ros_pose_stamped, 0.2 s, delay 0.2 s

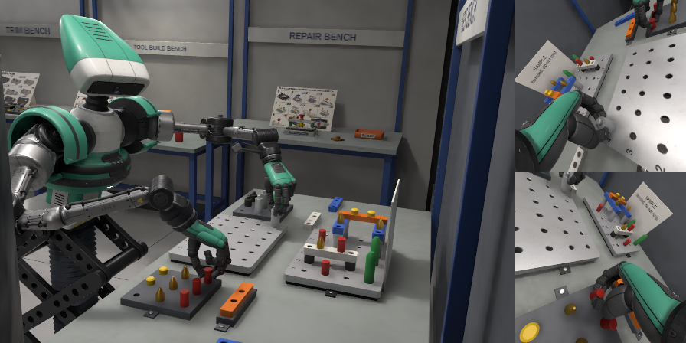R 555 -289 21, -2 0 -100, 79 61 -1, 12, tips 16 34 124, 23 61 125, 6 61 125, -10 40 64, -21 39 57. L 603 90 58, 1 0 -100, -71 71 -1, 18, tips 15 -31 124, 23 -63 125, 7 -64 125, -10 -43 56, -22 -41 51. Base. Camera 953 -1227 504, -29 93 -24, 95 30 4
right_pose: {position: {x: 0.5550, y: -0.2889, z: 0.0207}, orientation: {x: -0.443, y: -0.896, z: 0.003, w: 0.007}}
right_gripper: {position: 0.0116}
right_thumb: {thumb_x: 0.0156, thumb_y: 0.0343, thumb_z: 0.1236}
right_index: {index_x: 0.0235, index_y: 0.0610, index_z: 0.1248}
right_middle: {middle_x: 0.0065, middle_y: 0.0607, middle_z: 0.1249}
right_ring: {ring_x: -0.0097, ring_y: 0.0401, ring_z: 0.0635}
right_little: {little_x: -0.0210, little_y: 0.0391, little_z: 0.0574}
left_pose: {position: {x: 0.6031, y: 0.0898, z: 0.0579}, orientation: {x: -0.382, y: 0.924, z: -0.002, w: 0.003}}
left_gripper: {position: 0.0176}
left_thumb: {thumb_x: 0.0152, thumb_y: -0.0312, thumb_z: 0.1239}
left_index: {index_x: 0.0234, index_y: -0.0634, index_z: 0.1250}
left_middle: {middle_x: 0.0065, middle_y: -0.0642, middle_z: 0.1250}
left_ring: {ring_x: -0.0101, ring_y: -0.0434, ring_z: 0.0556}
left_little: {little_x: -0.0219, little_y: -0.0415, little_z: 0.0506}
base: {forward: 0.0000, left: 0.0000, turn_left: 0.000}

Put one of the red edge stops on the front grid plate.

right_pose: {position: {x: 0.5549, y: -0.2891, z: 0.0210}, orientation: {x: -0.443, y: -0.896, z: 0.003, w: 0.007}}
right_gripper: {position: 0.0000}
right_thumb: {thumb_x: 0.0156, thumb_y: 0.0433, thumb_z: 0.1206}
right_index: {index_x: 0.0225, index_y: 0.0570, index_z: 0.1238}
right_middle: {middle_x: 0.0055, middle_y: 0.0547, middle_z: 0.1229}
right_ring: {ring_x: -0.0097, ring_y: 0.0402, ring_z: 0.0587}
right_little: {little_x: -0.0209, little_y: 0.0399, little_z: 0.0537}
left_pose: {position: {x: 0.6028, y: 0.0894, z: 0.0537}, orientation: {x: -0.382, y: 0.924, z: -0.002, w: 0.002}}
left_gripper: {position: 0.0027}
left_thumb: {thumb_x: 0.0162, thumb_y: -0.0461, thumb_z: 0.1189}
left_index: {index_x: 0.0223, index_y: -0.0567, index_z: 0.1231}
left_middle: {middle_x: 0.0063, middle_y: -0.0563, middle_z: 0.1221}
left_ring: {ring_x: -0.0102, ring_y: -0.0437, ring_z: 0.0553}
left_little: {little_x: -0.0215, little_y: -0.0415, little_z: 0.0506}
